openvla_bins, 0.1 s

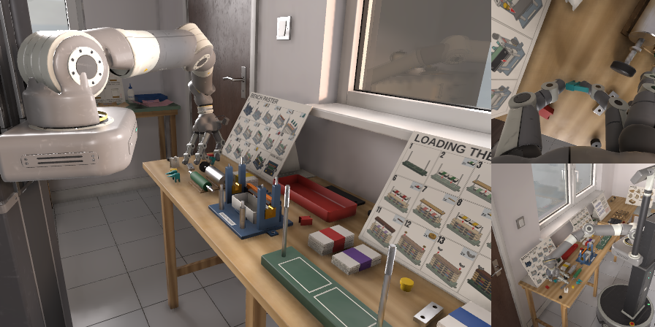R -133 -25 1402, 13 98 17, -59 21 -78, 25, tips 0 -27 175, 30 119 162, 0 22 177, -30 120 161. Base. Camera 463, 2 -95 -32

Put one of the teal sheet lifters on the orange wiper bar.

128 125 127 128 128 128 41 128 125 129 128 135 122 128 134 129 128 137 122 128 128 128
